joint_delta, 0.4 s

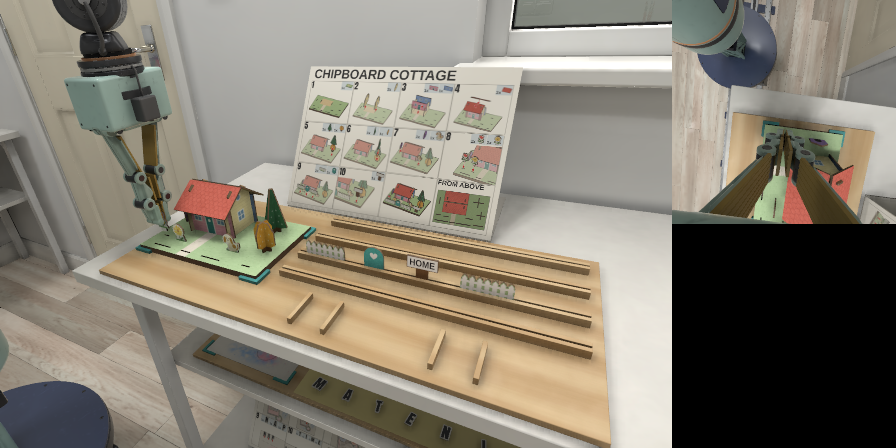R joints 48 30 143 -3 7 -135, 342 -347 69, 0 -1 -100, 100 0 0, 2. Torso joints 18. Base. Camera -94 -961 382, 77 43 -47, 46 -89 -6

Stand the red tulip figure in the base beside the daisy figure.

R500506500496495504498 B500500500
